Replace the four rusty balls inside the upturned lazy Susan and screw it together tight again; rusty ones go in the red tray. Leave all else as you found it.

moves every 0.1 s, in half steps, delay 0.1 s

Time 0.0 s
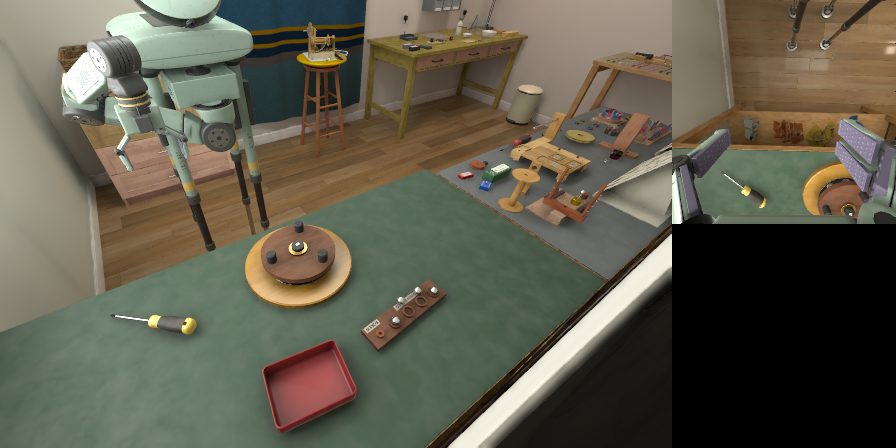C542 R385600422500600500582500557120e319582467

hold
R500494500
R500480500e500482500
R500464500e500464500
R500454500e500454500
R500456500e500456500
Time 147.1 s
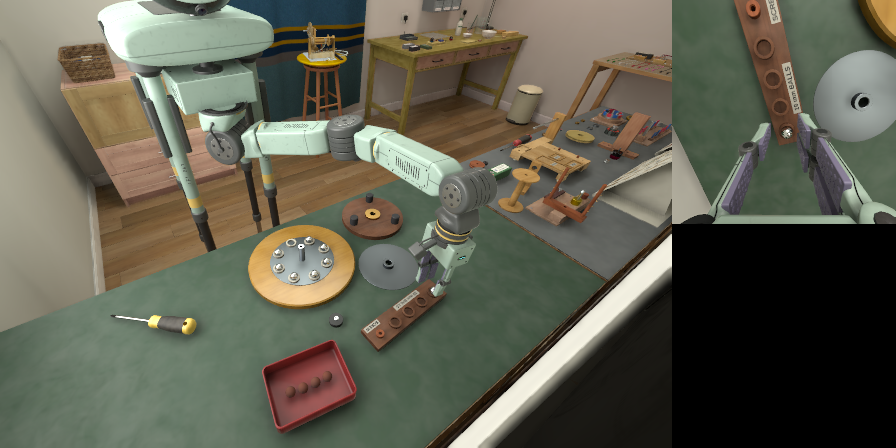C542 R555632355500600500461500592034e506584430

R515514509
R506506504
hold
hold
R500500500
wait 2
R499510498
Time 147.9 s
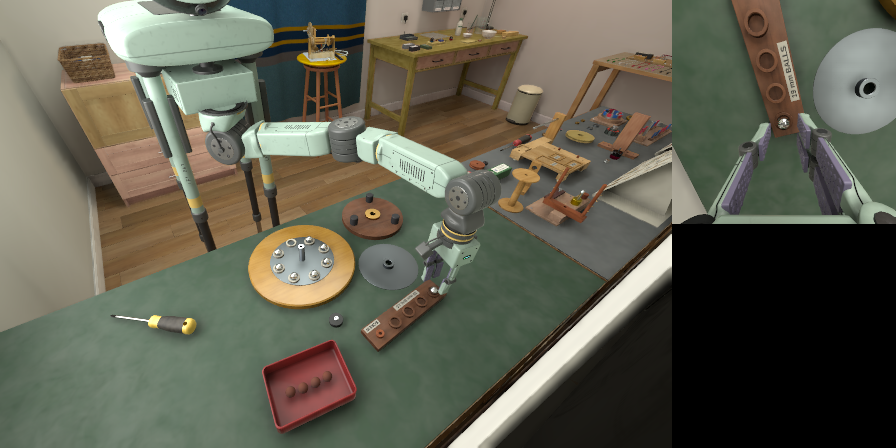C542 R559635358500600500461500592034e507586431

R499518498
R499524498
R499524498
R500520500
R500514500
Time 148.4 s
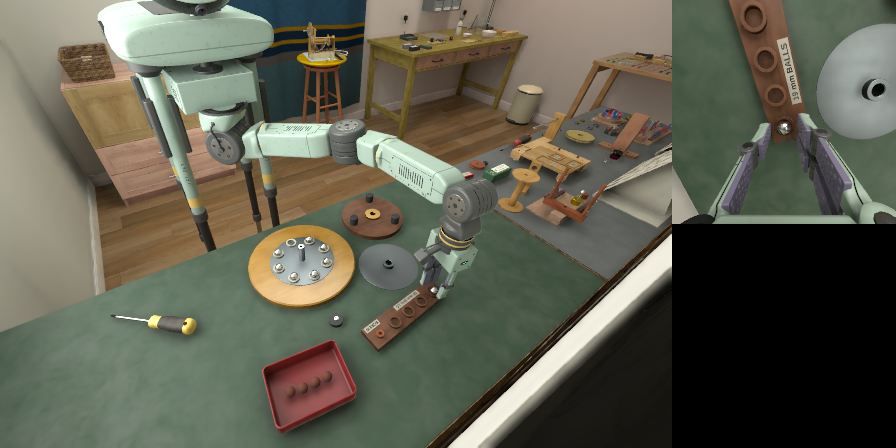C542 R559639357500600500461500592034e507588431

hold
hold
hold
R500500500500500500476
hold
hold
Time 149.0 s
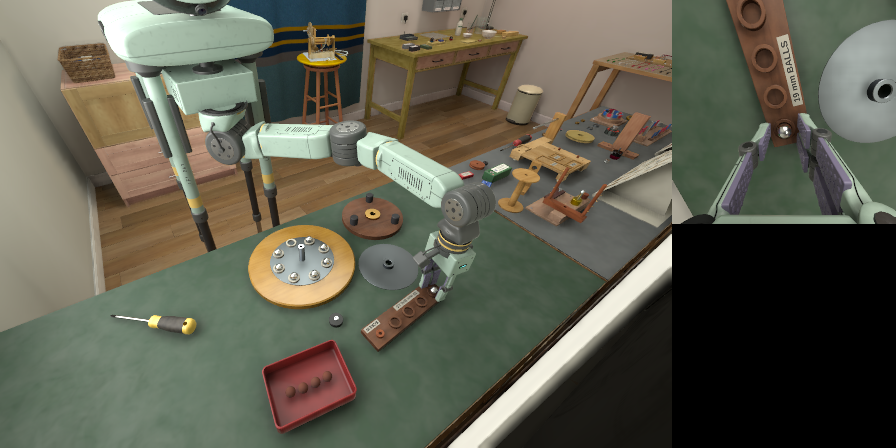C542 R559641357500600500461500592033e507589431

hold
hold
hold
hold
hold
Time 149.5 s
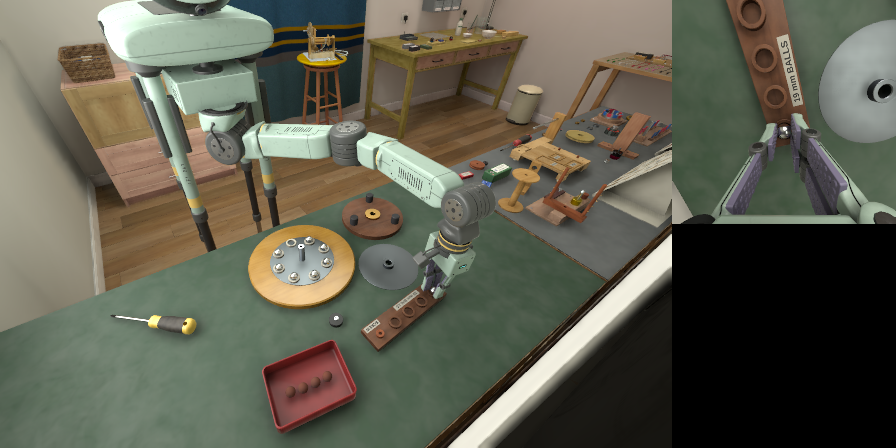C542 R559641357500600500461500592017e507589431

R500490500
R500474500
R498456501
R496440502
R489440505
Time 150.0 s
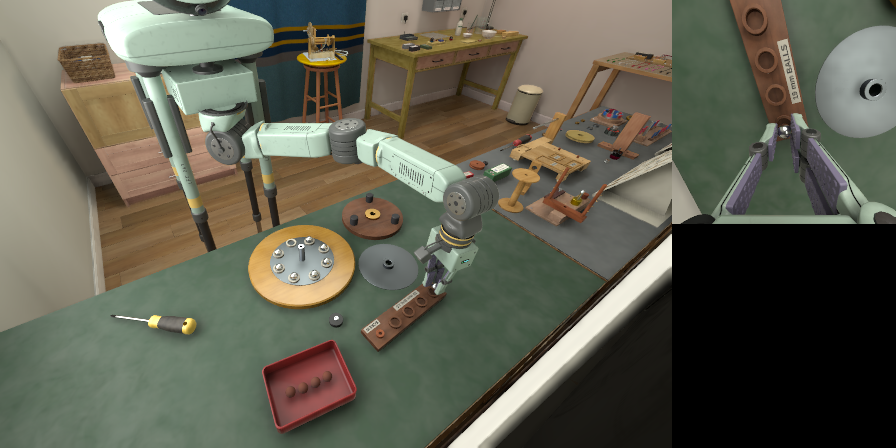C542 R558636357500600500460500592017e507586431

R474448511
R454464519
R432476530
R419488535
R411494537
